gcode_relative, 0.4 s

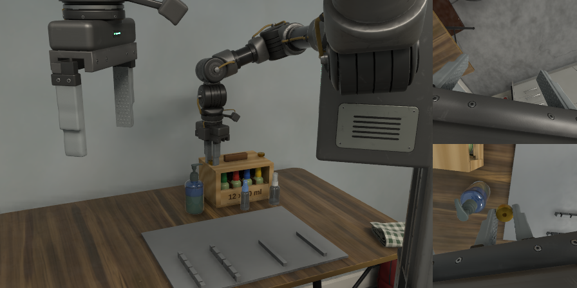R 461 -454 954, 0 0 -100, -83 55 0, 25. L 367 445 1301, 0 0 -100, 0 100 0, 110. Base. Camera 124 914 1441, 22 -93 -29, -97 -23 0

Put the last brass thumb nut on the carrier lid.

T1 G91 G1 X30.2 Y-86.1 Z-3.9 A0.1 B-0.2 C16.2 S17.0
